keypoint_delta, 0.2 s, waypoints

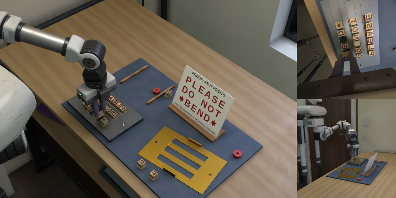R -154 963 889, 1 100 0, 75 -1 66, 16. Base. Camera 1036, 0 72 70, 100 0 0

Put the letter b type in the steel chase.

R499515500513500512489500491 B500500500
